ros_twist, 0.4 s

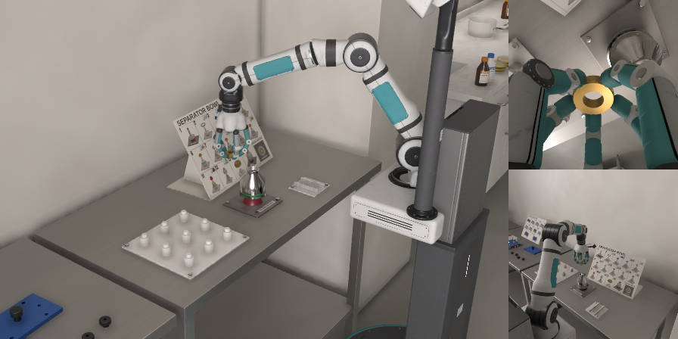R 578 275 1071, 0 0 -100, -100 -5 0, 35, tips 0 -25 146, 24 -8 145, 15 21 146, -15 21 146, -25 -8 145. Base. Camera -692 1875 2007, 53 -72 -44, -80 -59 1

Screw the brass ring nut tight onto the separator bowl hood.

twist: {linear: {x: -0.097, y: -0.118, z: 0.019}, angular: {x: 0.01, y: -0.01, z: 0.31}}
gripper: {position: 0.021}
thumb: {thumb_x: 0.000, thumb_y: 0.000, thumb_z: 0.000}
index: {index_x: 0.000, index_y: 0.000, index_z: 0.000}
middle: {middle_x: 0.000, middle_y: 0.000, middle_z: 0.000}
ring: {ring_x: 0.000, ring_y: 0.000, ring_z: 0.000}
little: {little_x: 0.000, little_y: 0.000, little_z: 0.000}
cmd_vel: {linear: {x: 0.000, y: 0.000}, angular: {z: 0.000}}
